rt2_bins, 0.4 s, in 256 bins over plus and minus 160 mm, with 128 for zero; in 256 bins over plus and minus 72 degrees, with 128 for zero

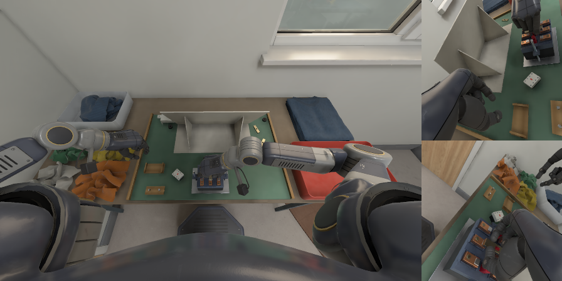R 281 3 901, 3 3 -100, -3 100 3, 3, tips 18 33 107, 18 58 108, 6 45 63, -10 43 56, -22 42 51. L 340 266 987, 0 0 -100, -57 82 0, 9, tips 15 -29 125, 15 -64 126, 6 -43 74, -10 -41 66, -21 -39 60. Base. Head 0 58. Camera 101 1 1472, 53 0 -85, 0 -100 0

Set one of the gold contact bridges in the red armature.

0 128 128 128 128 128 128 241 128 118 133 127 138 133 128 128 128 128 128 128 128 128 128 128 128 128 128 128 128 231 128 128 128 128 128 128 128 128 128 128 128 128 128 128 128 128 128 128 128 128
